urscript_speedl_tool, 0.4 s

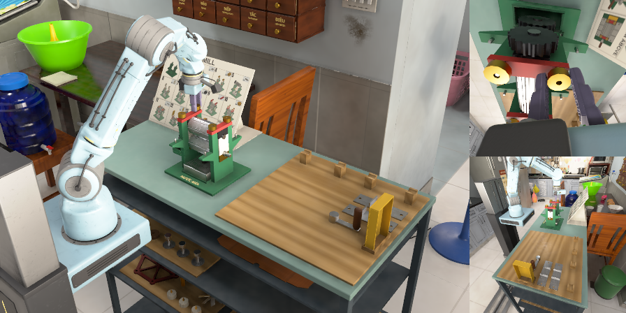R -149 739 1539, 0 100 0, 37 0 93, 25. Base. Camera 955, -1 52 86, 100 3 0

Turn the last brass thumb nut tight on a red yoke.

speedl(in_tool([0.022, 0.009, 0.000, 0.00, 0.00, 2.01]), a=5)
rq_move(255)
set_base([0.000, 0.000, 0.000])
